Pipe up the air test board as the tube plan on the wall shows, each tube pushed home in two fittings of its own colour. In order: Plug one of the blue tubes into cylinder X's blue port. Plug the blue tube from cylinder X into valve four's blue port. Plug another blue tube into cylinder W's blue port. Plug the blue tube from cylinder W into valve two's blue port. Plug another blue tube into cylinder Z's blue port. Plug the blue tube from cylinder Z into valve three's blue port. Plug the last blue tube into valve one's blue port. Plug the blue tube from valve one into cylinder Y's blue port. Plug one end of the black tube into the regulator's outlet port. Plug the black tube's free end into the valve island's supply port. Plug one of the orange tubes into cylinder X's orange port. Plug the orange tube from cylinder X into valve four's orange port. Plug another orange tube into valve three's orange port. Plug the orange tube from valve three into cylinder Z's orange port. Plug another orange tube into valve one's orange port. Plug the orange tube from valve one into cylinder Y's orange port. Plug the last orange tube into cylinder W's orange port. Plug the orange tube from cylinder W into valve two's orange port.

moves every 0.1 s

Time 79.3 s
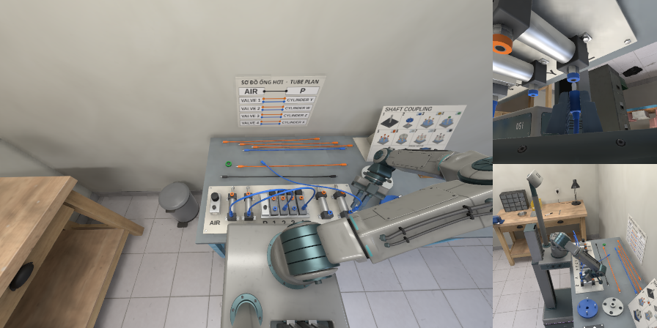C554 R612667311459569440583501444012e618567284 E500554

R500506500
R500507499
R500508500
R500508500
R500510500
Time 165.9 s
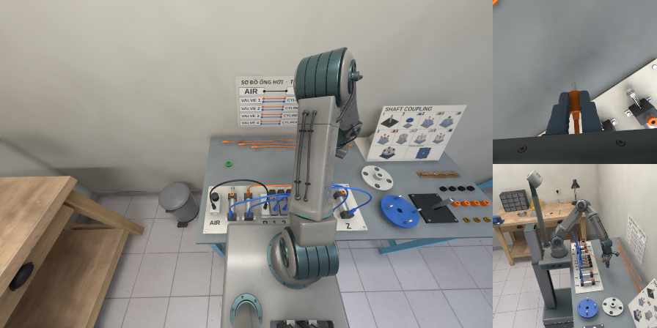C554 R591661367500600501585501448012e538542329 E500554

R462500470473503516500
R462501470473499515500
R463502471474492515500
R466503471475487514500
R470504469475485513500
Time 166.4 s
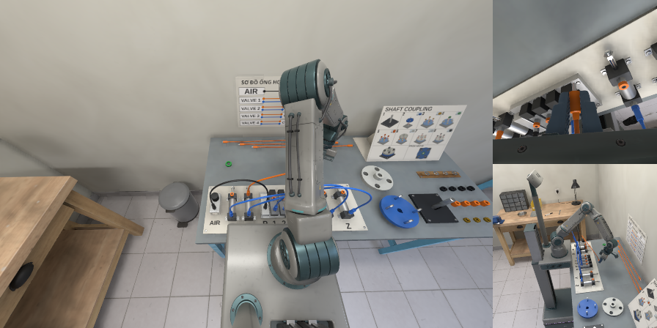C554 R574661352479588457590500457012e533551338 E500554

R472505463476484510500
R474506458478484508500
R479507454485488505500
R484507455
R490506465
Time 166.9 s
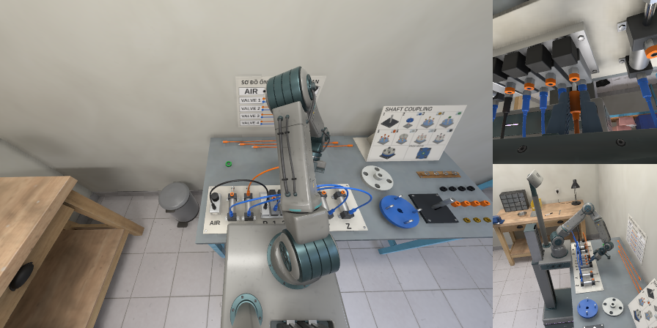C554 R563664331482571432597500475012e526556341 E500554

R494504477
R497502490
hold
hold
hold
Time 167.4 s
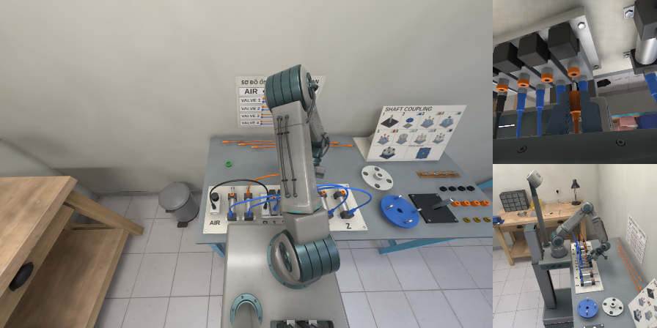C554 R562665327482571432597500475012e525554340 E500554

hold
hold
hold
hold
R500502499499500501500
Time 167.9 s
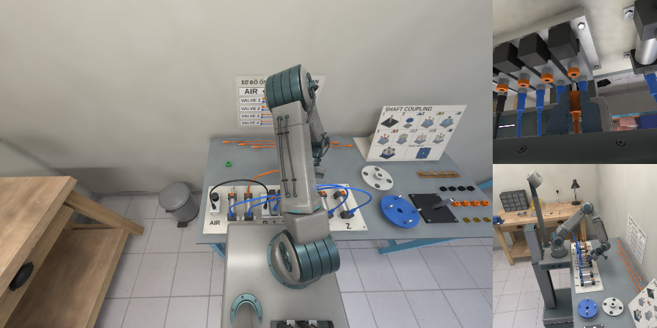C554 R562665327482571432597500475012e525554340 E500554

R500505498498500501500
R501506498
R500506499499500500500
R500505499
R500505499
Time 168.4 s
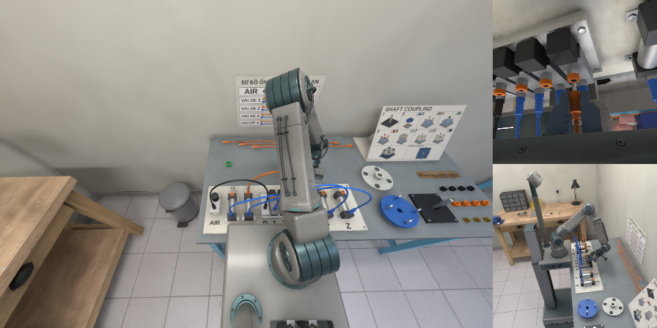C554 R562668326482570431597500475012e525557342 E500554

R501505500
R500506500
R500507500
R500508500
R500511500
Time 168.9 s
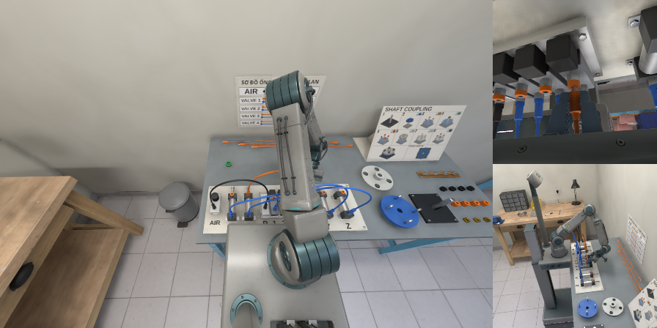C554 R562670327481569430597501475012e526559343 E500554

R500513499
R500514498
R500516498
hold
hold
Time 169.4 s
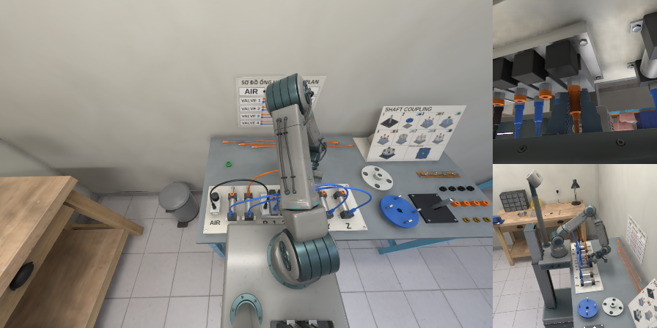C554 R562672327481568429597501475012e526561345 E500554

R500508499
R500504499
R500501500
R500500500
hold
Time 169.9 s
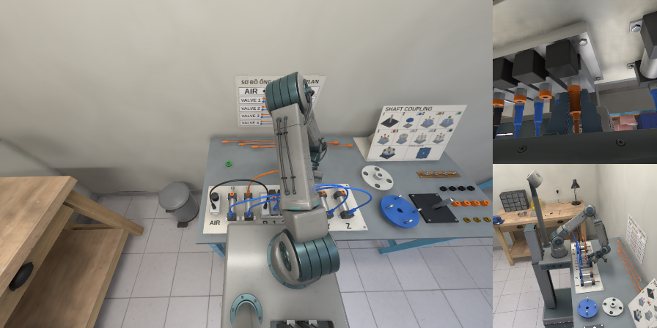C554 R562672326482569430597500475012e526560344 E500554

hold
hold
hold
R501499500500500500512
hold
hold
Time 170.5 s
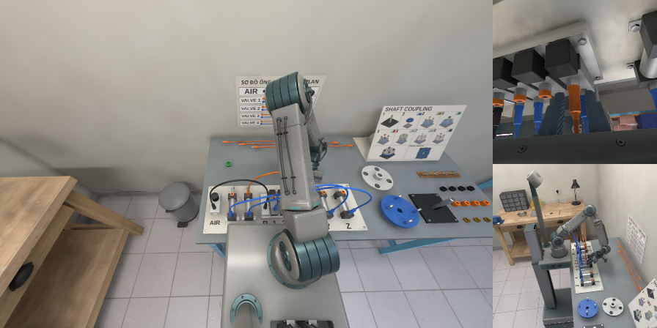C554 R562672326482569430597500475024e526560344 E500554

hold
hold
R501499504
R502496510
R505490520
R507483530500499500503
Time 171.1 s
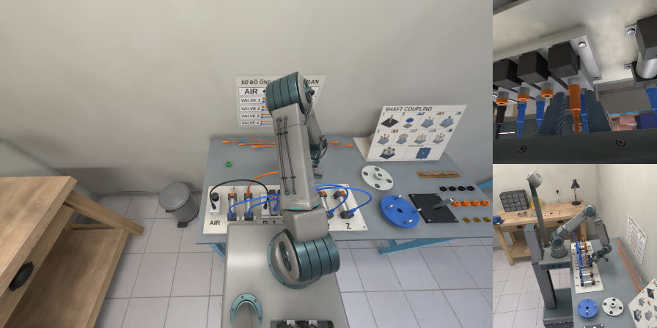C554 R563671329482570431597500475024e526560344 E500554

R509469535504494499500
R509455536509487498500e494467474
R503452534516479498500
R496461533521474499503
R487475536523471501500
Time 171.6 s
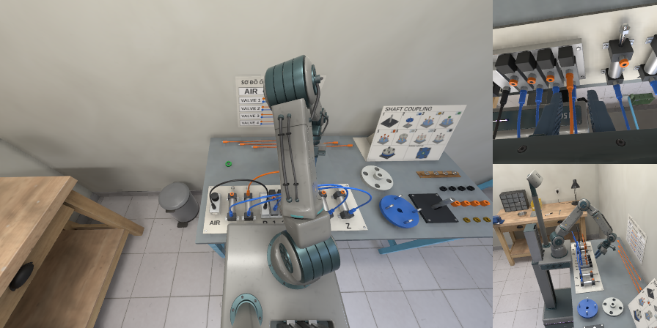C554 R565651348500582443600501500030e522545331 E500554

R478485539523470503500
R471494541522470505500
R465499542522471508504
R463502543521471510500
R463503544521471512500
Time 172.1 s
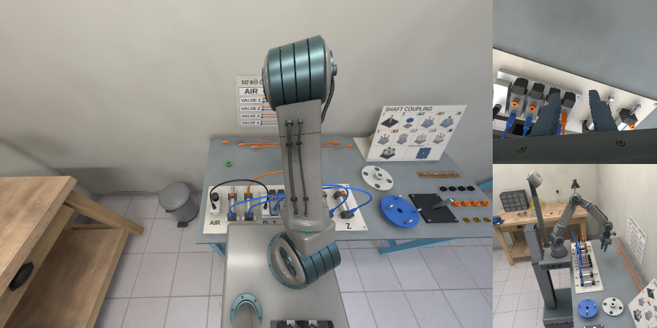C554 R551647368510598482587500550034e520533316 E500554

R463503543519470515500
R462502543518470517504
R463502543516470518500
R463502543514470519500
R463504542511470521500
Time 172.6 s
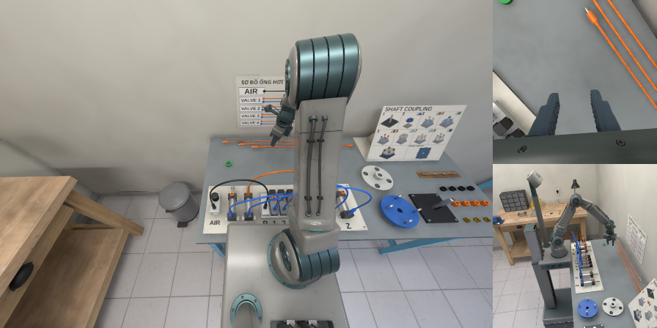C554 R532648390484598510550499586038e530533318 E500554

R464505541509470523504
R467510539507471525500
R470516536505472526503
R475530533503478526500
R479544530502487525500
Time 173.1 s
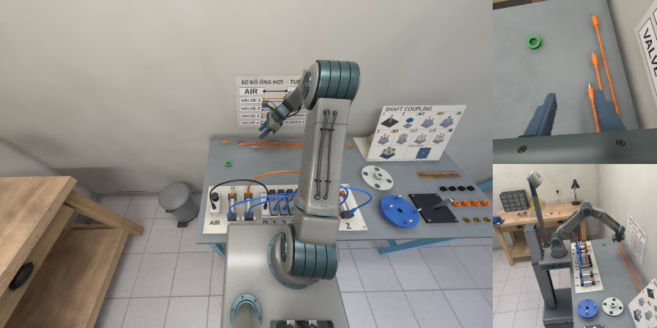C554 R516654408443582503505500600045e546551338 E500554

R487552523500494519500
R494550515500498511500
R499539507
R499527503
R500514501
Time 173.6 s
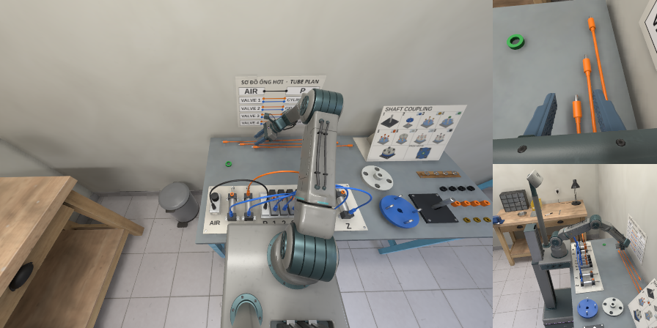C554 R512675416429571500500499600045e553574351 E500554

hold
R501501500
hold
hold
R500506500500500500475
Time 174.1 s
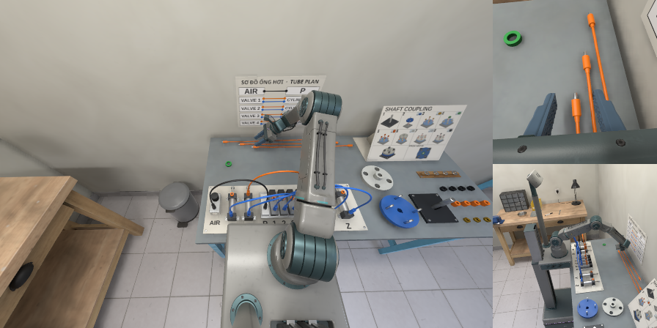C554 R512677416429571500500499600045e553575351 E500554

R499512500
R499520500
R499524500
R499522499
R500516499
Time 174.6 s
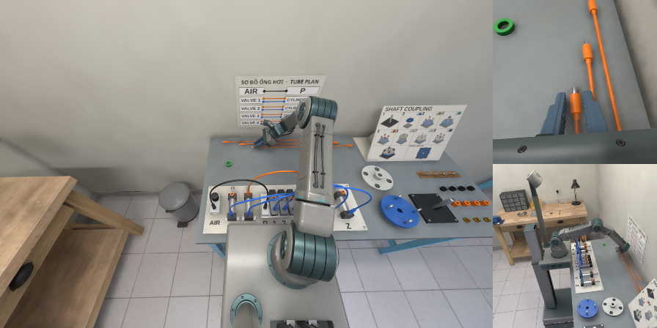C554 R512686416429570500500500600020e554581354 E500554

R500508500
R501503500500500500480
hold
hold
R500500500
hold
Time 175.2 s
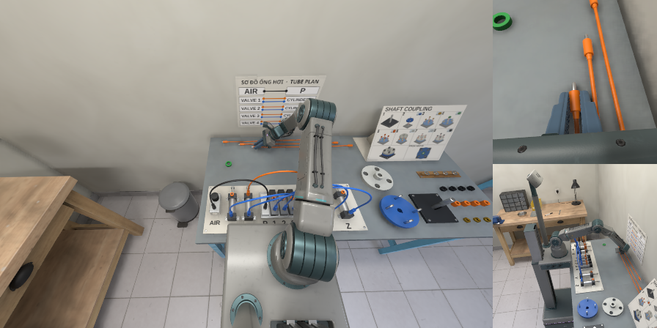C554 R512688416429570500500499600012e554583354 E500554

hold
hold
R500498500
R500495500
R500490499
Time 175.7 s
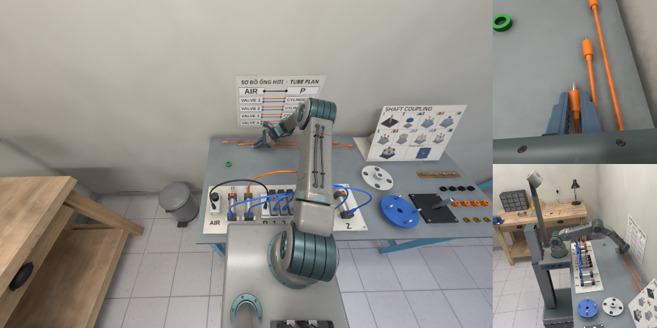C554 R512687416429570500500499600012e554582354 E500554

R500484498500500499500
R500472496500501496500
R500462493500503492500
R501460490499506484500
R503465487498510476500
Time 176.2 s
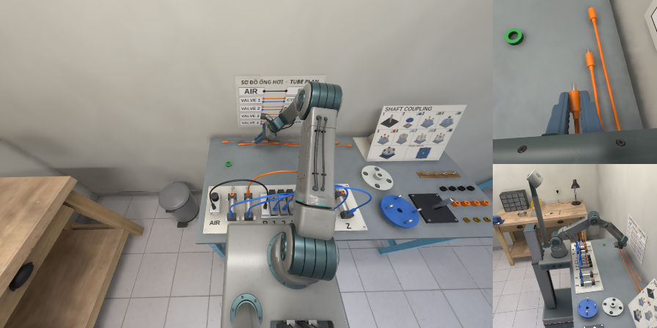C554 R512672412441580504506500600012e548566348 E500554

R504471486497512471500
R506477484496513471500
R508482481495514471500
R511485477494515472500
R515488466493518475500
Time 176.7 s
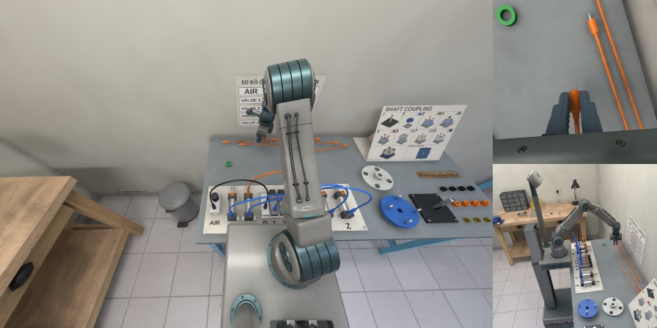C554 R516662403486599505529500596012e522548334 E500554

R521491455492521480500
R527496445492524483500
R529499440491524484500
R527502442488523482500
R524502447485521481500
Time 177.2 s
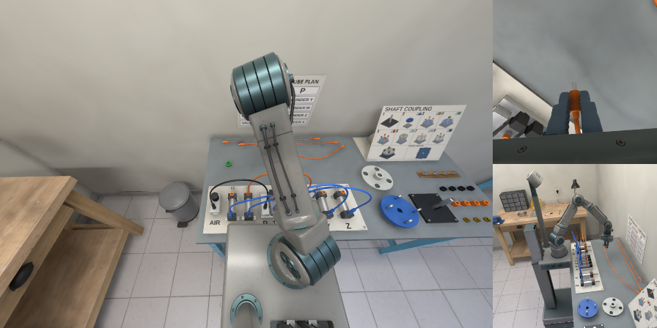C554 R529660376514598489563500577012e506541321 E500554

R523502451482519480500
R522502452480518481500
R523502451479519482500
R524503450478519484500
R526505445480518487500
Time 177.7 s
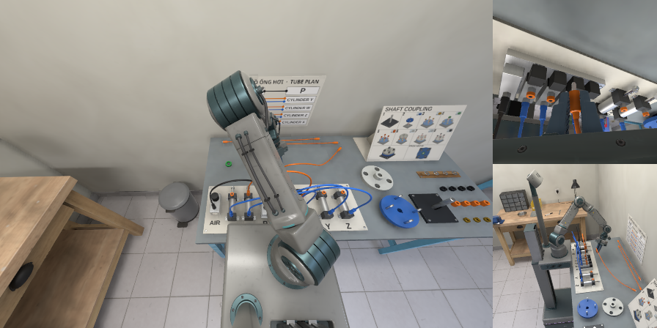C554 R540661351531581450585500553012e495550324 E500554

R527507442483515490500
R526507445489510494500
R522507453
R516505467
R510504479
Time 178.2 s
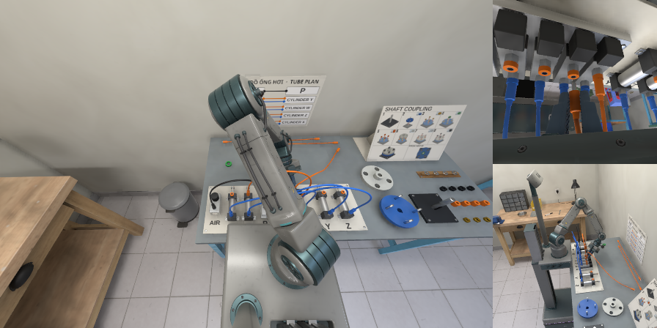C554 R550665329530571437590500543012e494554327 E500554

R505502491
hold
hold
hold
hold
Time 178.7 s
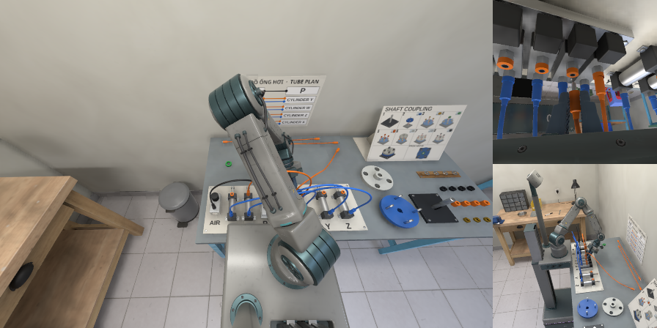C554 R551665327530571437590500543012e495554327 E500554

R500502499499500499500
R500504498498500499500
R500506498498500499500
R500505499499500499500
R500505500
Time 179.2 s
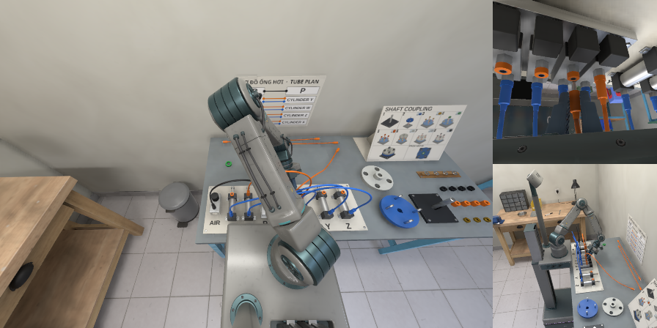C554 R551667326531569435590500543012e493556329 E500554

R499504500
R500505500
R500507500
R500508500
R500508501
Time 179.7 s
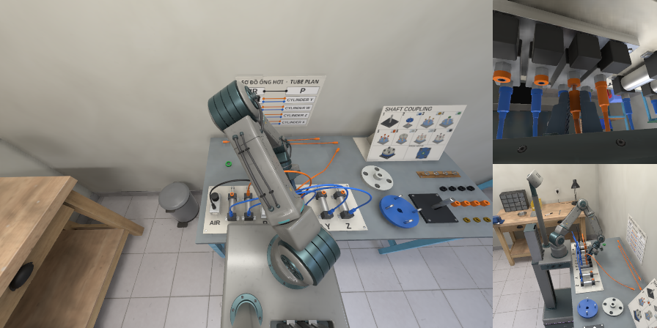C554 R551669326532569435590500543012e493558330 E500554

R500510500
R500512499
R500514499
R501514498
R501512499
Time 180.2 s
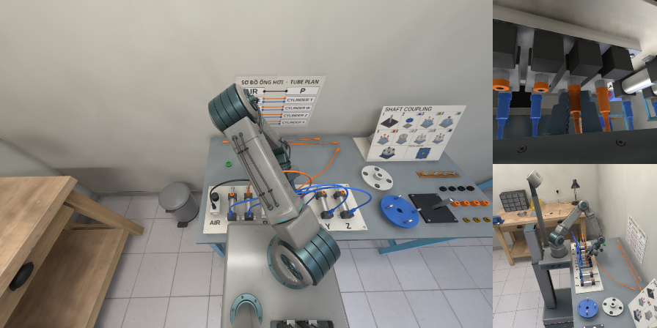C554 R552672326532568434590500543013e493561332 E500554

R501511499
R500507500
R500503500
R500501501
R499499501
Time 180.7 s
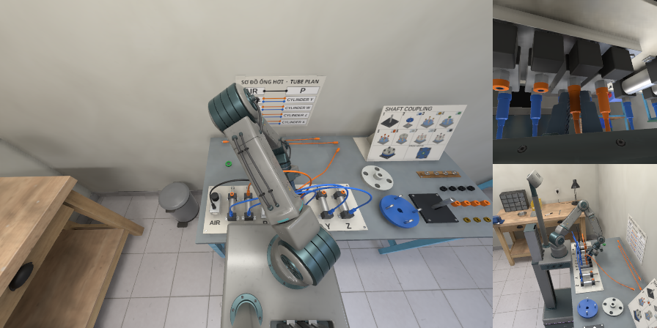C554 R551672326532568434590500543012e492561332 E500554

hold
hold
R499499501501500501512
hold
R500499501
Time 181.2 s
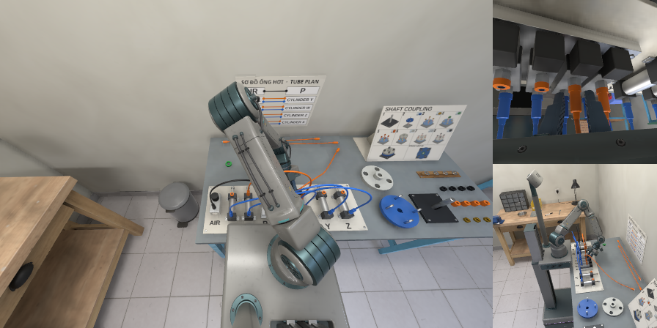C554 R551671326531569435590500543024e493560331 E500554

hold
R500500501
R497498505
R494494512
R489485523
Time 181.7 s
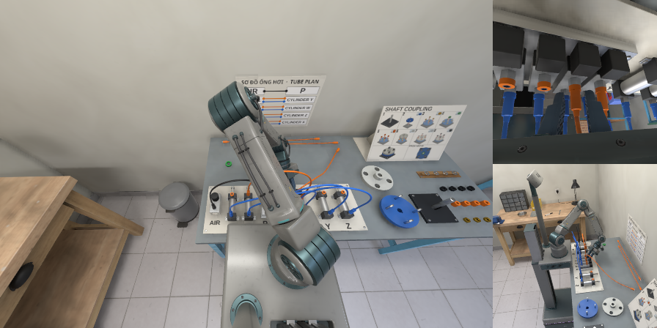C554 R550670330531569435590500543024e493559331 E500554

R485475533501502500503
R484459537506506502500
R489449537512511505500
R506453537521518507500
R525466540526522508504
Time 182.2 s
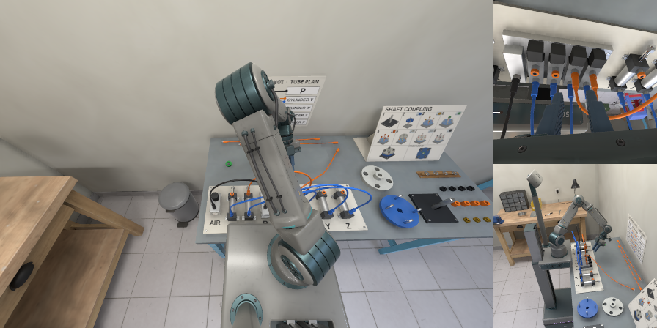C554 R545651346519580444595499530027e500546323 E500554

R545483543529524507500
R557495543529523504503
R564503542529523501500
R566504542530523499500
R567504543530523496500
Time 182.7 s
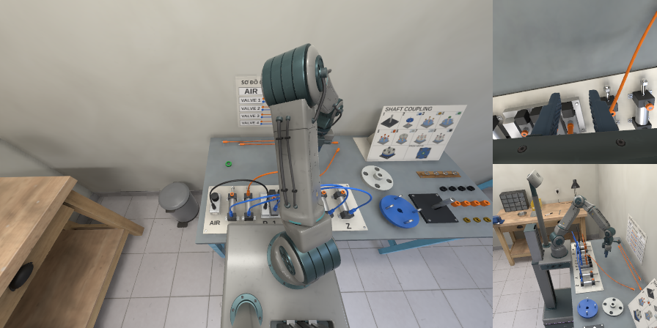C554 R572648367498599487599500490034e521540324 E500554

R567503543530523494505
R568503545529523491500
R569503545529524489500
R569504545528524486500
R566504542526522485505
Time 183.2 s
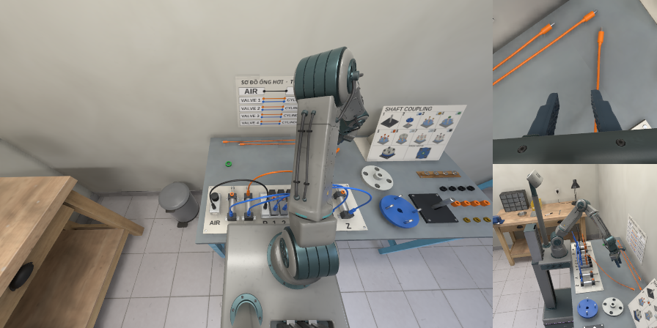C554 R609649392521591536585501448045e537542329 E500554

R549504531519515488500
R531504519511508492500
R518504513507503494500
R516504512506502494500
R517504511506502495500
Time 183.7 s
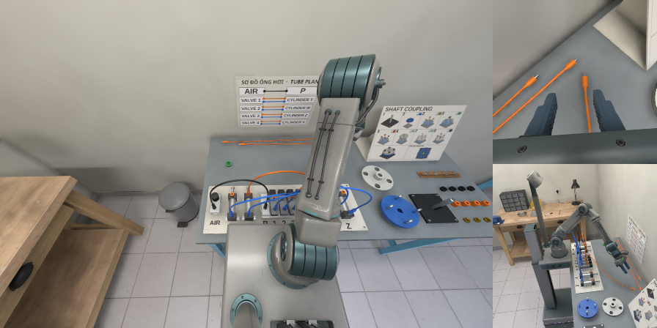C554 R624651401538580547578500438044e551544330 E500554

R517503510506503496500e517505502
R516504510506503496500e499513514
R518511514506502495500e485528529
R524531519506500495500
R526548520504500496500
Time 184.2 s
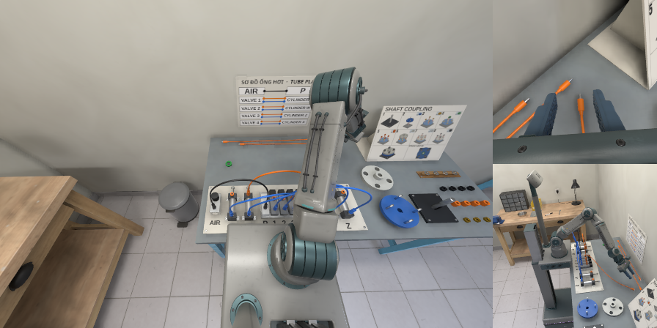C554 R634659407544572553576501435044e552555340 E500554

R519555513
R508547506501500499500
R501533501
R499520501
R500509500
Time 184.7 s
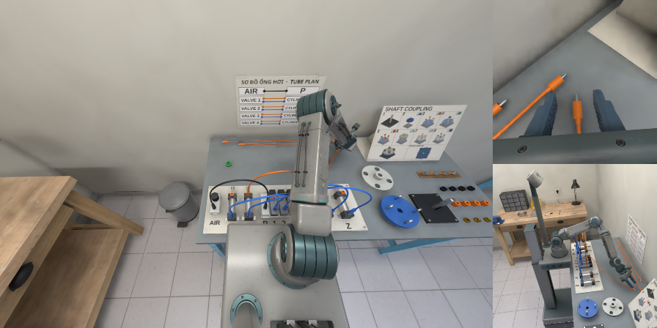C554 R637677410545571554576500435044e551575352 E500554

hold
hold
R500506500500500500478
R500513500
R500521500500501500500
R500524500
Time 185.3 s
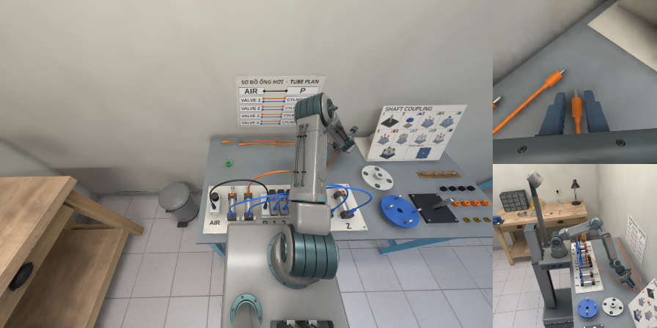C554 R637682410546571554576500435022e551580354 E500554

R500522500
R500516500
R500508500
R499503500500501500478
hold
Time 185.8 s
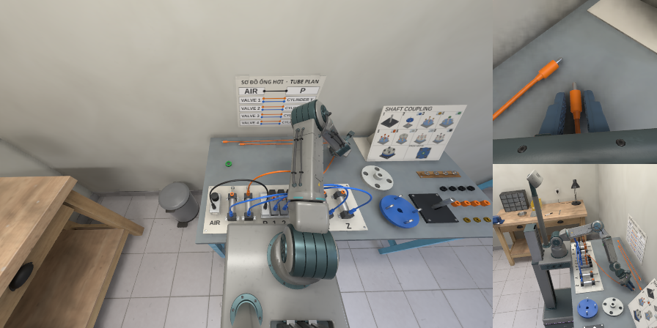C554 R637689410546571554575500434020e550586356 E500554

R500500500500500500500
hold
hold
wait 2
R500498500
R500496500
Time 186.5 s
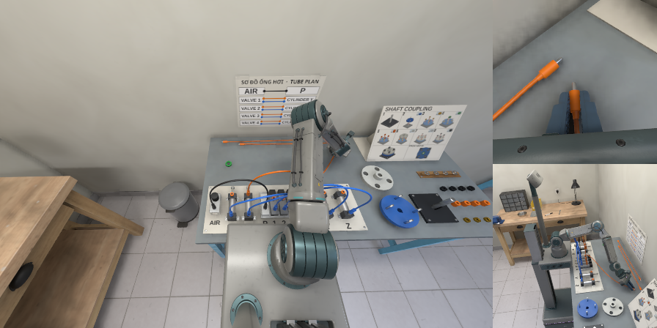C554 R637689410546571554575500434012e550586356 E500554

R500491500
R500485499
R500473499499496501500
R500465499497492502500
R499466498494486504500
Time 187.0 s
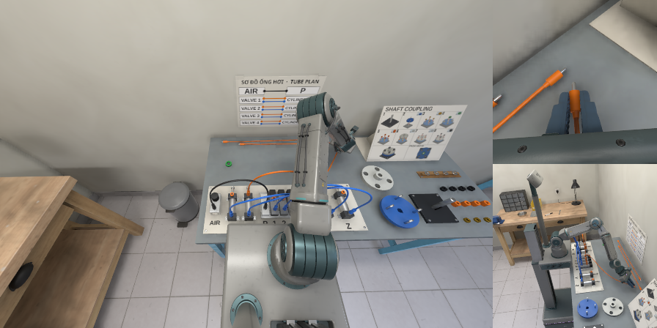C554 R637679409543572555579500438012e553576352 E500554

R498473497491481506500
R497477496489477506500e534472475
R497479494488475506500e518487486
R494483491485475506500e506498497
R493485488483475505500
